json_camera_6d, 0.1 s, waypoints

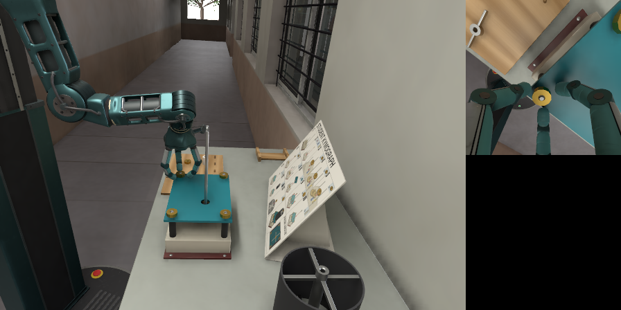R -160 52 904, -6 89 45, 29 44 -85, 39, tips 0 -28 152, 24 14 152, -24 14 152. Base. Camera 586, 6 -90 -44
{"arm": {"position": [-0.160, 0.052, 0.904], "rotation": [0.955, -0.081, 0.284, 0.290, 0.443, -0.848], "gripper": 0.039, "thumb": [0.000, -0.028, 0.152], "index": [0.024, 0.014, 0.152], "middle": [-0.024, 0.014, 0.152]}, "base": [0.000, 0.000, 0.000]}

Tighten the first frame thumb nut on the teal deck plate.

{"arm": {"position": [-0.160, 0.053, 0.904], "rotation": [0.957, -0.080, 0.280, 0.286, 0.443, -0.850], "gripper": 0.040, "thumb": [0.000, -0.028, 0.152], "index": [0.025, 0.014, 0.152], "middle": [-0.025, 0.014, 0.152]}, "base": [0.000, 0.000, 0.000]}
